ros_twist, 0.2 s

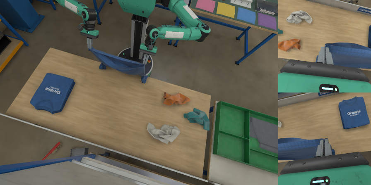R 640 -192 1277, 49 0 -87, 0 -100 0, 3. L 641 220 1278, 50 0 -87, 0 -100 0, 3. Base. Camera 1220 276 2123, -38 -4 -93, -28 96 8

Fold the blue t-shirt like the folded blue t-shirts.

right_twist: {linear: {x: 0.127, y: 0.001, z: -0.118}, angular: {x: 0.01, y: -0.08, z: 0.00}}
right_gripper: {position: 0.006}
left_twist: {linear: {x: 0.129, y: 0.002, z: -0.122}, angular: {x: 0.03, y: -0.06, z: 0.00}}
left_gripper: {position: 0.005}
cmd_vel: {linear: {x: 0.000, y: 0.000}, angular: {z: 0.00}}
